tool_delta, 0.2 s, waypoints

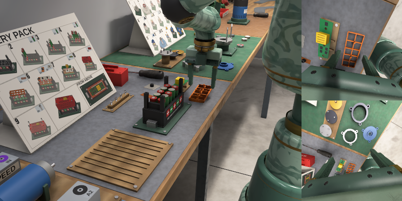R 193 263 1294, 0 100 0, 98 0 20, 110. L 172 429 1056, 0 100 0, 93 0 -38, 66. Base. Camera 467, 0 42 91, 100 0 0

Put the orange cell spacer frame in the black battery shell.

R500500500 L500500504 B500500500
